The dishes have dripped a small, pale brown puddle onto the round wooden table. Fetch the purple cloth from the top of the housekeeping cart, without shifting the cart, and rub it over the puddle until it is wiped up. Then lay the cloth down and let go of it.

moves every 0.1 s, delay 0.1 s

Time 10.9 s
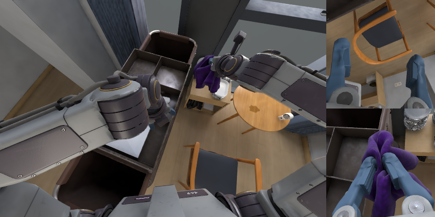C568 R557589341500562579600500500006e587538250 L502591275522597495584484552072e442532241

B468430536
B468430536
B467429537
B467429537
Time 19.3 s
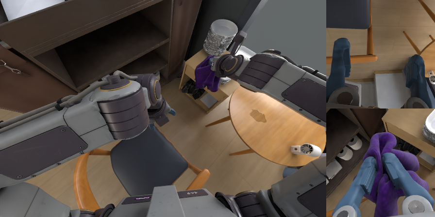C568 R557589341500562579600500500006e587538249 L502591275522597495584484552072e442532240

L500501500
hold
hold
hold
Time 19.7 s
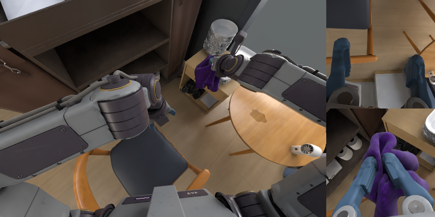C568 R557589341500562579600500500006e587538249 L502591275522597495584484552072e442532240

hold
hold
R515504500500503500500
R532509500500507500500
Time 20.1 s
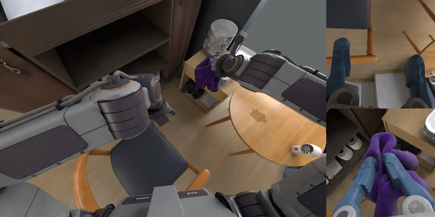C568 R557589341500562579600500499006e587538249 L502591275522597495584484552072e442532240

R551513501500511500500
R563516501500514500500
R570517501500516500500
R572518500500517500500
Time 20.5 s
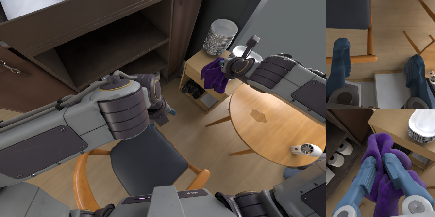C568 R576593341511562578599501486006e594542248 L502591275522597495584484552072e442532241

R573519500500518499500
R573519499500518499500
R573520496500518499500
R573521492500518500500
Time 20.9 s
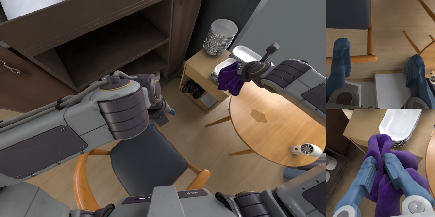C568 R599599341526562574594500467006e601547246 L502591275522597495584484552072e442532240

R572522487500518500500
R570523483500518500500
R568524477500517499500
R566525473500516499500
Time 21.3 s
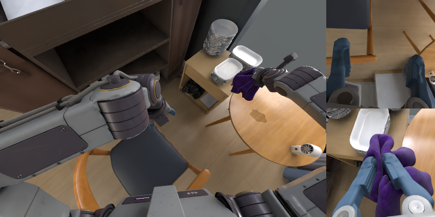C568 R622607336539562568586501449006e607552244 L502591275522597495584484552072e442532240

R564526469500516499500
R562528466500516500500
R558531465500517500500
R555535464500517500500e515519488
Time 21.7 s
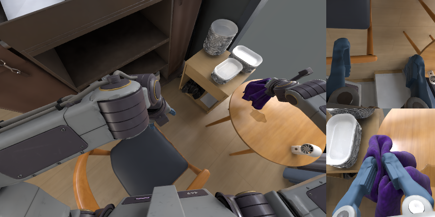C568 R643615326551562560576500435006e614559238 L502591275522597495584484552072e442532241

R549541465500515499500
R542547467500512499500
R533554471500507499490
R524558474500504500500
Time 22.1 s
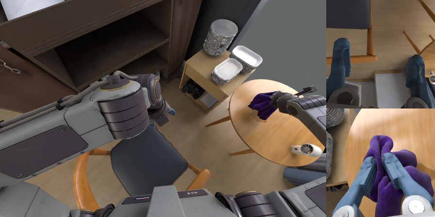C568 R657630315559562552566500425006e618566235 L502591275522597495584484552072e442532241

R516561477
R510562479
R506563481
R504560483
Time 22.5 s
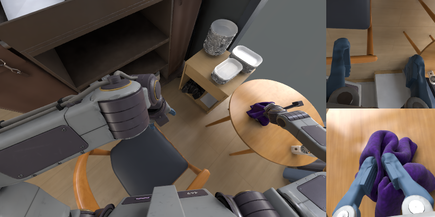C568 R662650308560562551565500424005e620575235 L502591275522598495584484552072e442532241

R502552486
R500540490
R499525494
hold
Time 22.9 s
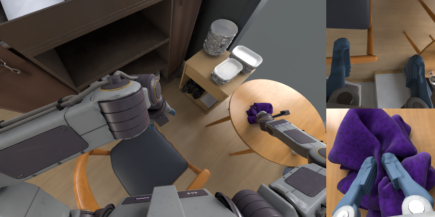C568 R663664304560561551565500424005e619582240 L502591275522598495584484552072e442532240

R498507498
hold
hold
hold
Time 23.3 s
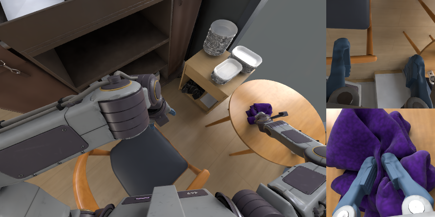C568 R663665304560561552565500424005e618582240 L502591275522597495584484552072e442532240

R506504489
R520503474
R530503463
R532503459
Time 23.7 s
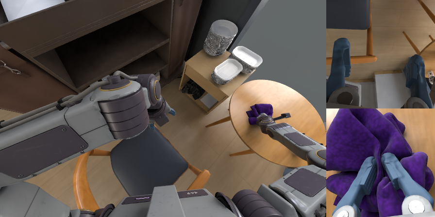C568 R668664299560561552565501424005e621583234 L502591275522597495584484552072e442532240

R523503470
R508503487
R492502506
R479501523
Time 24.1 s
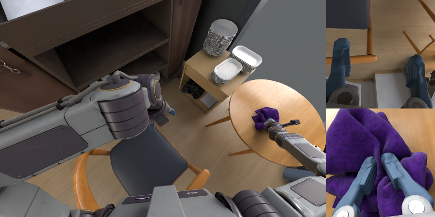C568 R673664293560561551565500424005e623584229 L502591275522597495584484552072e442532240

R468501538
R457502551
R454501555
R458501551
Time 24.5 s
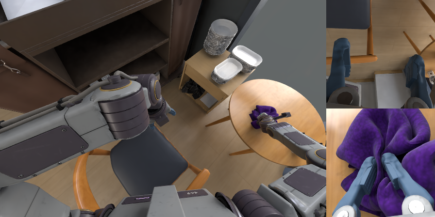C568 R662664307560561551565500424005e617583242 L502591275521598495584484552072e442532240

R469501538
R482501524500500500500
R498501507
R514501491
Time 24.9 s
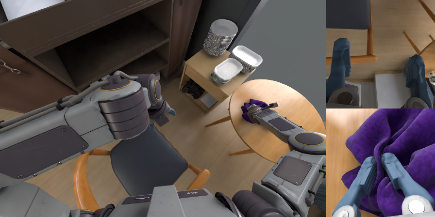C568 R654665317560562551565500424005e612584251 L502591275521598495584484552072e442532240

R530502474
R541502461
R547502455
R547502453
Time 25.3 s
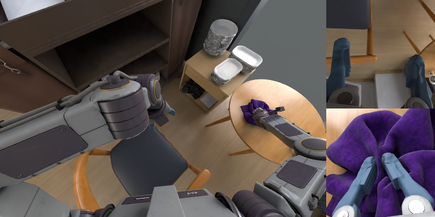C568 R665665307560562551565500424005e617584243 L502591275522597495584484552072e442532241

R542502460
R533502470
R519502486
R503501503
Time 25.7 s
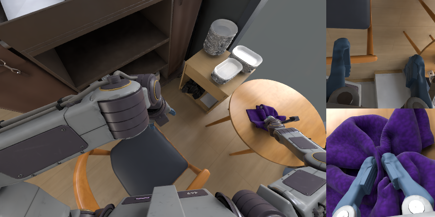C568 R677666296560561551565500424005e621586235 L502591275522597494584484552072e442532241

R487501521
R474501535
R464501546
R458501552
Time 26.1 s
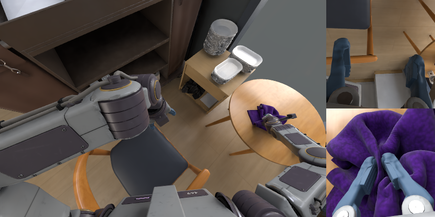C568 R671666305560561551565500424005e617586242 L502591275522598495584484552072e442532241

R459502551
R465502544
R476501531
R491501515
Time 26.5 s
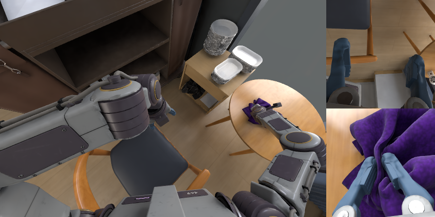C568 R660667320560561551565500424005e610589253 L502591275521598495584484552072e442532240

R507502498
R523502481
R536502467
R546502456
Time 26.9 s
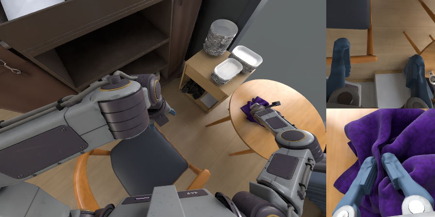C568 R664667317560562551565500424005e611589251 L502591275522597495584484552072e442532240

R548502453
R546501455
R537501465
R526501478
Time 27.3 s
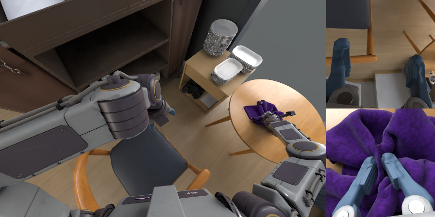C568 R679668303560562551565500424005e617590242 L502591275522597495584484552072e442532241

R510501495 L500500500
R494501512
R478501528
R465501541
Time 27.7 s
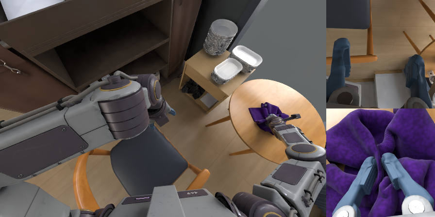C568 R680668304560561551565500424005e616592243 L502591275522597495584484552072e442532241

R458501548
R455501550
R459501544
R467501535
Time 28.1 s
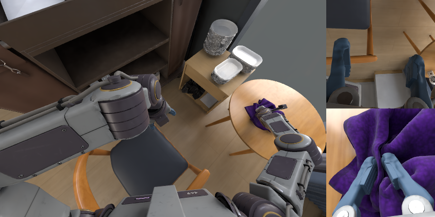C568 R666668319560561551565500424005e609593253 L502591275521598495584484552072e442532241

R478501523
R488501512
hold
hold
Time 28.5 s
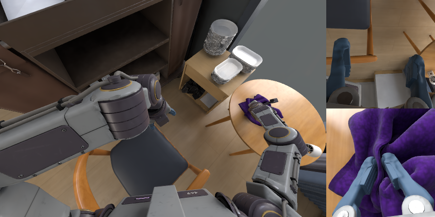C568 R661668325560561551565500424005e605594257 L502591275522597495584484552072e442532241

hold
R498486501
R496471502e515477489
R494453504e521466482
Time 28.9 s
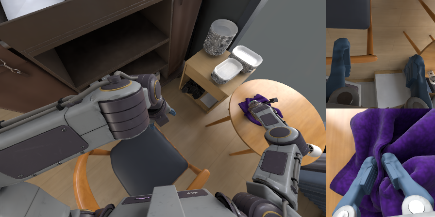C568 R660665325560561551565500424005e607591256 L502591275522597495584484552072e442532241

R494441506
R490435509
R487433512
R482435515
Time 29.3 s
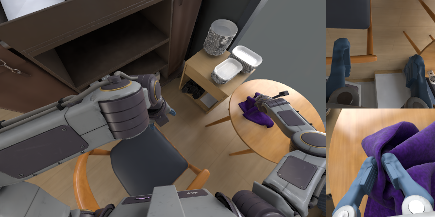C568 R657646328560561552565500424005e612580250 L502591275522597494584484552072e442532241

R480437517
R480446516
R483456514
R488471510
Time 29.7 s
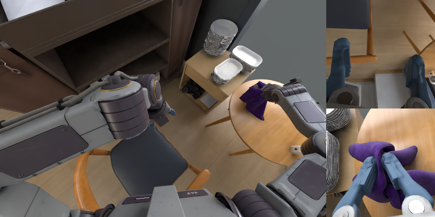C568 R651627333560561552565500424005e611572250 L502591275522597495584484552072e442532241

hold
hold
hold
hold
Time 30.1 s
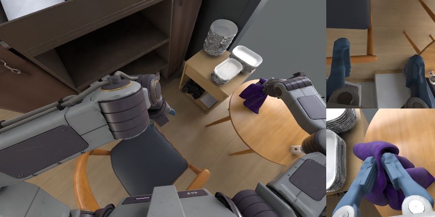C568 R649624334560561551565500424005e610570251 L502591275522597495584484552072e442532241

hold
hold
hold
hold
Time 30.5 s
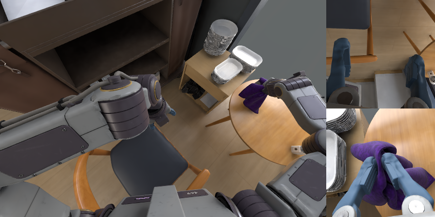C568 R649624334560561551565500424005e610570251 L502591275522597495584484552072e442532241

hold
hold
hold
hold
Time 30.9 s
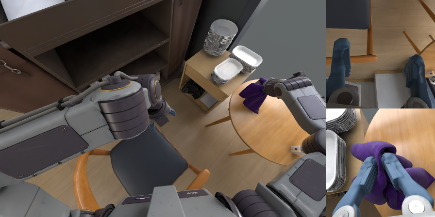C568 R649624334560561551565500424005e610570251 L502591275522597495584484552072e442532241

hold
hold
hold
hold
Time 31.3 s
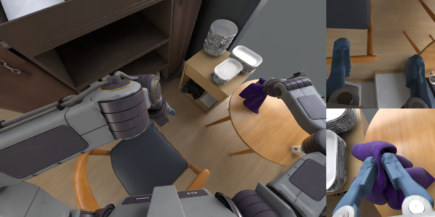C568 R649624334560561551565500424005e610570251 L502591275522597495584484552072e442532241

hold
hold
hold
hold
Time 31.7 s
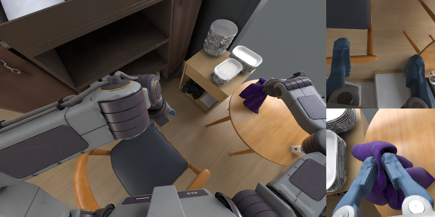C568 R649624334560561551565500424005e610570251 L502591275522597495584484552072e442532241

hold
hold
hold
hold
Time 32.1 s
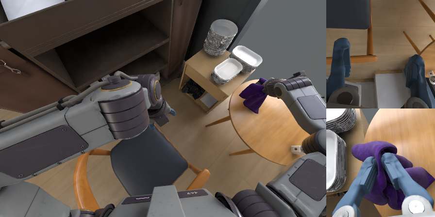C568 R649624334560561551565500424005e610570251 L502591275522597495584484552072e442532241

hold
hold
hold
hold
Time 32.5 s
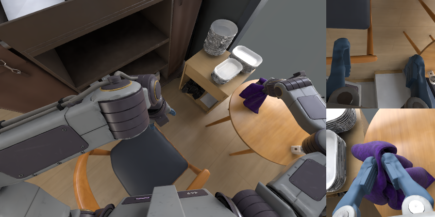C568 R649624334560561551565500424005e610570251 L502591275522597495584484552072e442532241

R502513500
R505528500
R508543499
R510552499
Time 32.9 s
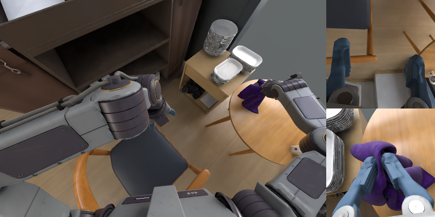C568 R651631334560561551565500424005e610573252 L502591275522597495584484552072e442532241

R510557498
R511559498
R510559498
R510556498
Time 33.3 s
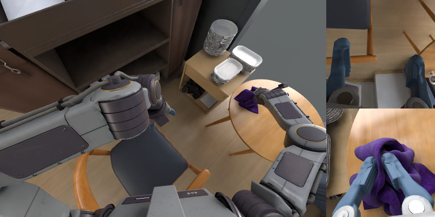C568 R654649334560562551565500424005e607584256 L502591275522598495584484552072e442532241

R508547499
R506536499
R503522499
hold
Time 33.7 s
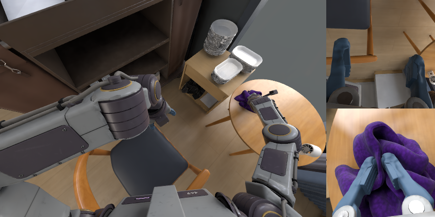C568 R657662333560561551565500424005e602595259 L502591275522598495584484552072e442532241

hold
hold
hold
R500502500500500500531
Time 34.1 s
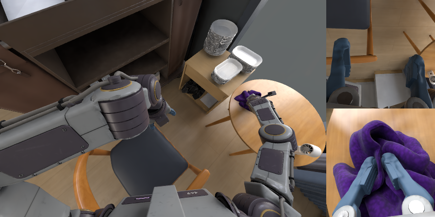C568 R657663333560561551565500424005e602596259 L502591275522597495584484552072e442532241

hold
hold
R500501499
hold
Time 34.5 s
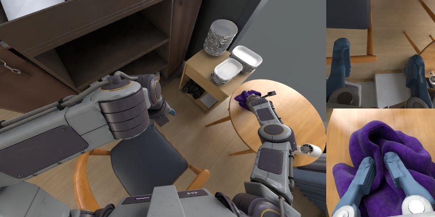C568 R657663334560561552565500424017e602596259 L502591275522597495584484552072e442532241

hold
hold
hold
R500496499500500500537
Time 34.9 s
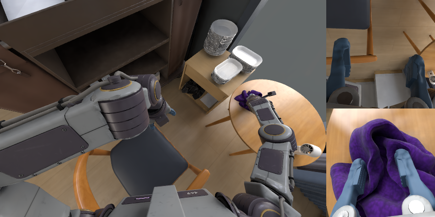C568 R657663333560561551565500424036e602596259 L502591275522597495584484552072e442532241

R499487498
R497475495
R495461493
R492451490e528461475
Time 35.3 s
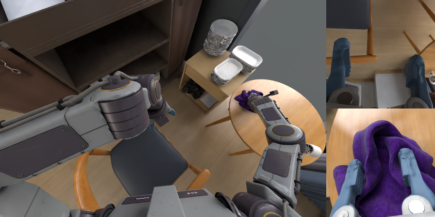C568 R656656332560561552565500424053e606589257 L502591275522597495584484552072e442532241

R490444488
R488441486
R487438484
R487442484
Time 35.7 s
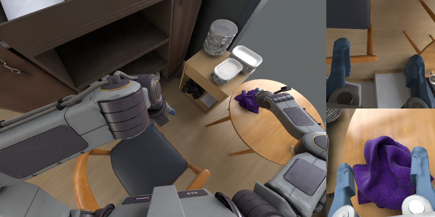C568 R652638328560561552565500424072e615577246 L502591275522597494584484552072e442532241

R488449486
R491462489
R495477494
hold
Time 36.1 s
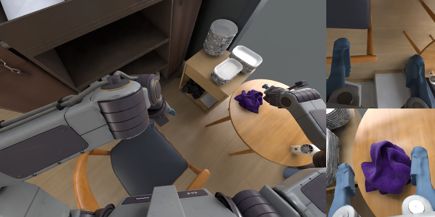C568 R649624324560561552565500424072e618573239 L502591275522597494584484552072e442532241

hold
hold
hold
hold
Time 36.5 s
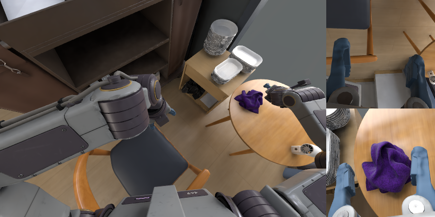C568 R649623324560561552565500424072e618573239 L502591275522597495584484552072e442532241

hold
hold
hold
hold
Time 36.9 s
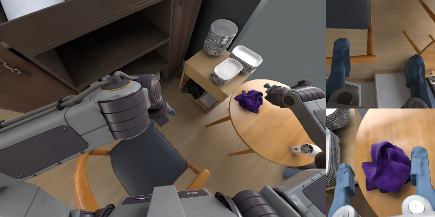C568 R649623324560561551565500424072e618573239 L502591275522597495584484552072e442532241

hold
hold
hold
hold
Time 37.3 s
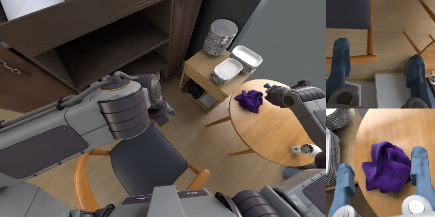C568 R649623324560561551565500424072e618573239 L502591275522597495584484552072e442532241

hold
hold
hold
hold
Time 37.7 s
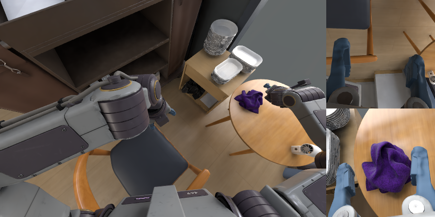C568 R649623324560561551565500424072e618573239 L502591275522597495584484552072e442532241

done
